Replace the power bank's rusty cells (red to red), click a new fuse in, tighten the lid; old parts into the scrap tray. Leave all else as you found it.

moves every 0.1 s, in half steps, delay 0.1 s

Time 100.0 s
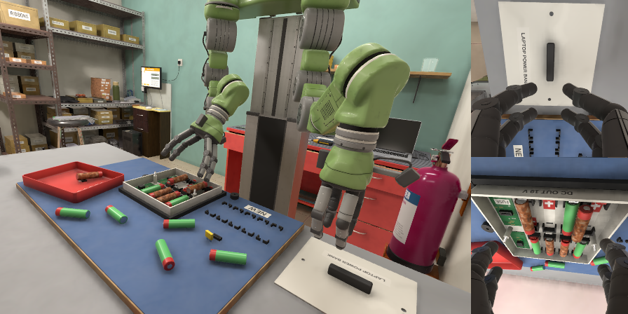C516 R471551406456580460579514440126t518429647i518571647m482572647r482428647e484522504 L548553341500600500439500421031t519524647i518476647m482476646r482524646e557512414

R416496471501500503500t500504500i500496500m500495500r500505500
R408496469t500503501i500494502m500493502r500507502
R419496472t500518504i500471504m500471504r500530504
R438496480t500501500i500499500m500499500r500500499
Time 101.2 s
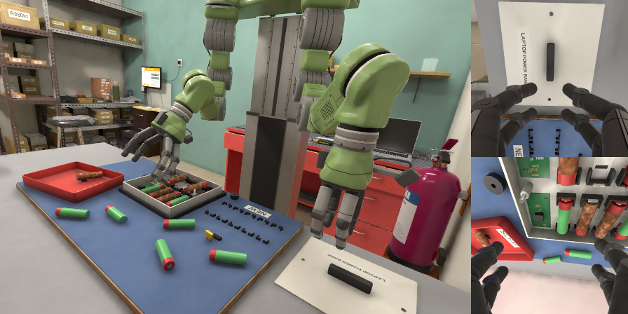C516 R447551397455580460579515440115t518434647i518565647m482565647r482435647e481521496 L548553341500600500439500421031t519524647i518476647m482476646r482524646e557512414

R501530503
R501534503
R501530503
R501528503
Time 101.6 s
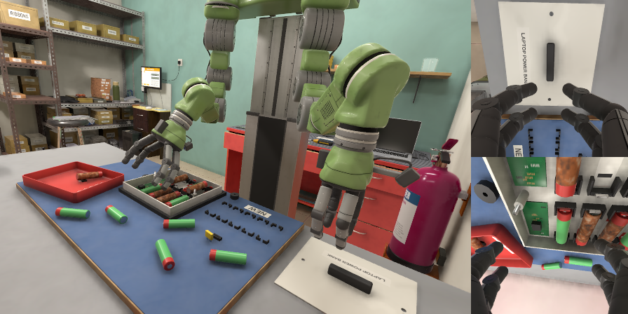C516 R447557396455580460579515440115t518434647i518565647m482565647r482435647e481522497 L548553341500600500439500421031t519524647i518476647m482476646r482524646e557512414

R499528502
R498520504500500500500
R494514506
R489510512
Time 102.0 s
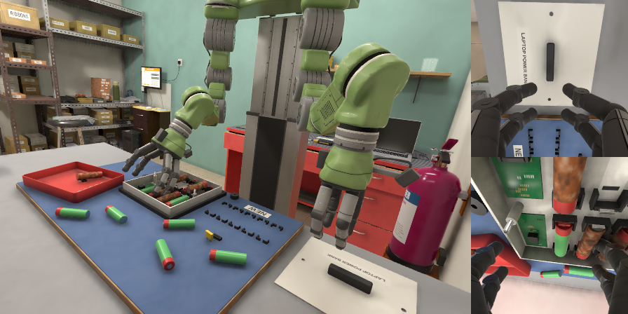C516 R447562397455580461579515440115t518434647i518565647m482565647r482435647e481524497 L548553341500600500439500421031t519524647i518476647m482476646r482524646e557512414

R482508517
R477508522
R477506522i500493502
R484504517i500487504
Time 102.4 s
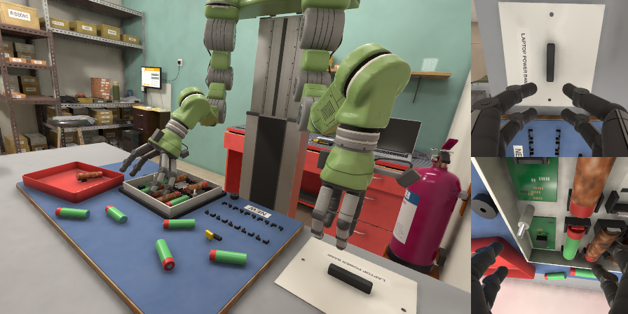C516 R444563399455580460579514440126t518434647i518578642m482565647r482435647e481524500 L549553340500600500439500421031t519524647i518476647m482476646r482524646e557512414

Ri500481506
Ri500476508
Ri500473508
R495504509i500470508
R496504507i500467509
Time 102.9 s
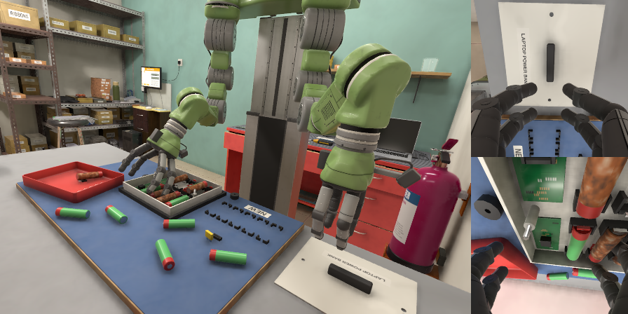C516 R443563399455580460579514440126t518434647i518581641m482565647r482435647e480524501 L549553340500600500439500421031t519524647i518476647m482476646r482524646e557512414

Ri500464508
Ri500462508
Ri500460507
Ri500458507
Ri500457507
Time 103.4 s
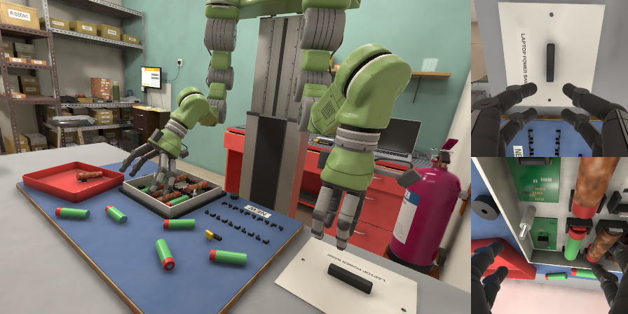C516 R444563399456580460579513440126t518434647i518577643m482565647r482435647e481524500 L549554340500600500439500421031t519524647i518476647m482476646r482524646e557512414

R490502510i500455506
R490500510i500453506
R490500510i500451505
R490498510i500450505
Ri500449504
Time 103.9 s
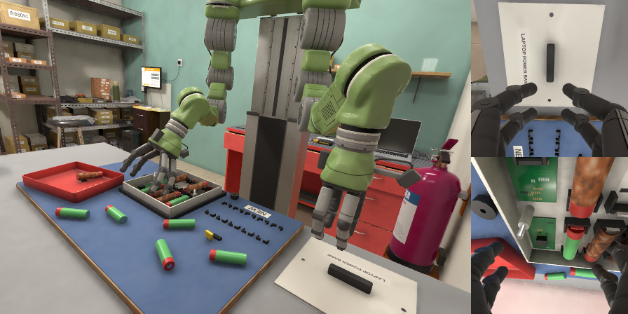C516 R444563399456580460579513440124t518434647i518575644m482565647r482435647e481524500 L549554340500600500439500421031t519524647i518476647m482476646r482524646e557512414

R487496511i500449504
R487496511503500504500
R487494511
hold
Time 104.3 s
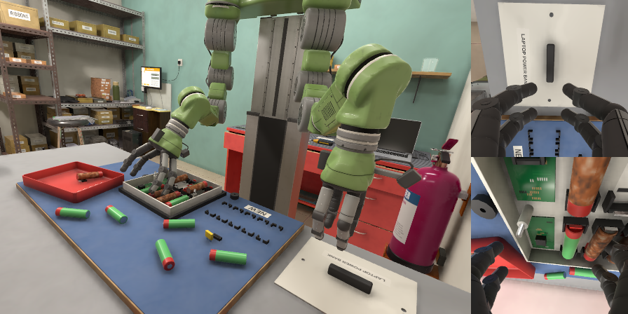C516 R445562398456580460579514440123t518434647i518573644m482565647r482435647e481524500 L549554340500600500439500421031t519524647i518476647m482476646r482524646e557512414

R487492511
hold
R488492509
R488494509
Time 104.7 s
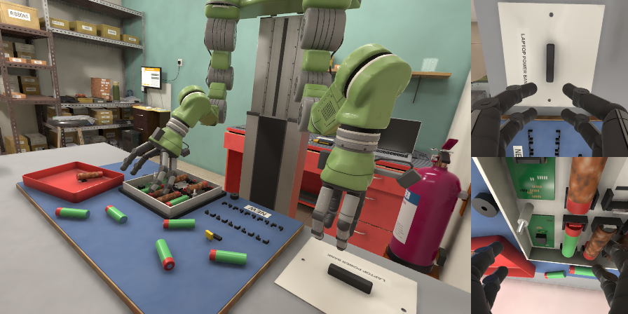C516 R445561398455580460579514440123t518434647i518573645m482565647r482435647e481524500 L549554340500600500439500421031t519524647i518476647m482476646r482524646e557512414

R488496509
R487498511
R487500511i500452502
R488502509
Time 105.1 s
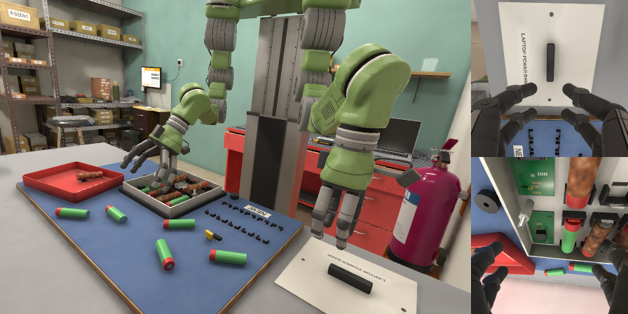C516 R445560398456580460579513440119t518434647i518570646m482565647r482435647e480524499 L549553340500600500439500421031t519524647i518476647m482476646r482524646e557512414

R490504510
R490504510
R491508509
R493510508i500464501
